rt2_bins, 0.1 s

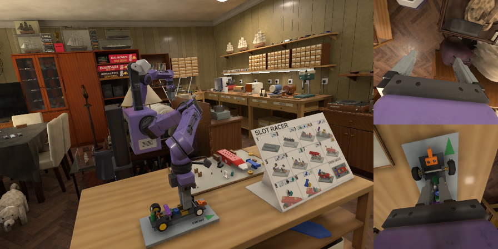R 38 -762 65, 0 0 -100, -1 -100 0, 19. L 417 404 288, 0 0 -100, 0 100 0, 94. Base. Camera -164 -1340 492, 36 90 -24, 91 -39 -9

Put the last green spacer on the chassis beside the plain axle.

0 128 128 130 128 128 128 181 128 128 128 128 128 128 0 128 128 128
